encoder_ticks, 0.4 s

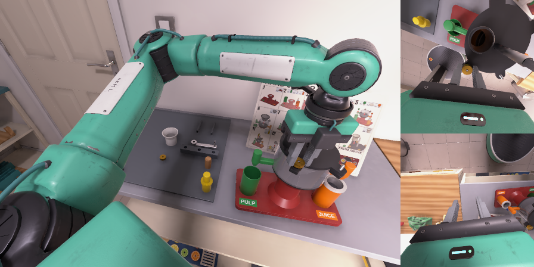R joints 119 60 -92 95 -73 111 -172, 546 -391 361, 0 0 -100, -50 87 0, 43. L joints 105 24 -86 109 107 -95 -60, 477 30 256, 0 0 -100, 56 -83 0, 25. Torso joints 545. Base. Head 36 40. Camera 124 48 565, 62 45 -64, 59 -81 0
3406,2730,998,3130,1222,3315,96,43,3248,2326,1074,3292,3261,964,1370,25,545,0,0,2048,2459,2503

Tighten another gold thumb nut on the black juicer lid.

3406,2730,998,3131,1223,3315,97,43,3203,2323,1123,3294,3236,924,760,15,545,0,0,2048,2458,2503
